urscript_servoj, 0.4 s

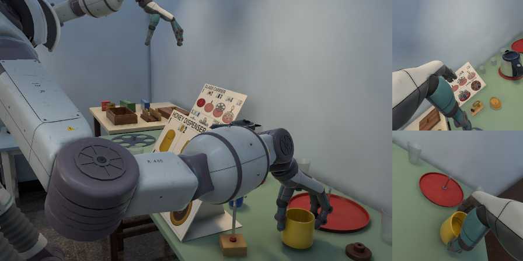R joints 58 54 -49 95 40 -57 38, 767 -359 61, -1 0 -100, 100 0 -1, 72, tips 21 7 153, 30 99 154, 6 100 154. L joints 37 94 4 121 85 -75 32, 568 469 497, 0 0 -100, -100 0 0, 119, tips 21 14 152, 30 -130 154, 6 -130 154. Torso joints 497. Base. Camera 274 -1059 534, 27 92 -27, 96 -28 2
servoj([1.0190, 0.9360, -0.8541, 1.6588, 0.7009, -0.9994, 0.6568]) # right
rq_move(100) # right
set_thumb([0.021, 0.007, 0.153]) # right
set_index([0.030, 0.099, 0.154]) # right
set_middle([0.006, 0.100, 0.154]) # right
servoj([0.6538, 1.6380, 0.0771, 2.1125, 1.4799, -1.3011, 0.5665]) # left
rq_move(0) # left
set_thumb([0.021, 0.014, 0.152]) # left
set_index([0.030, -0.130, 0.154]) # left
set_middle([0.006, -0.130, 0.154]) # left
set_torso([0.497])
set_base([0.000, 0.000, 0.0000])

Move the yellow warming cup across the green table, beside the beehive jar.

servoj([1.0865, 0.9725, -0.8177, 1.7353, 0.7718, -1.1118, 0.6434]) # right
rq_move(138) # right
set_thumb([0.022, 0.023, 0.153]) # right
set_index([0.030, 0.089, 0.153]) # right
set_middle([0.006, 0.095, 0.153]) # right
set_base([0.000, 0.000, -0.0001])
